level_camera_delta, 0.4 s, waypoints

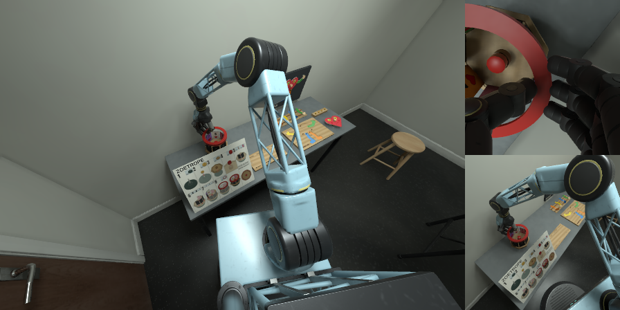R -179 740 747, 0 100 1, -87 0 49, 12, tips 0 -18 174, 30 13 177, 0 18 178, -30 12 176. Camera 918, 0 81 59, 100 0 0

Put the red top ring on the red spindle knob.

R503516499501500501488t500526487i500487495m500483493r500489495
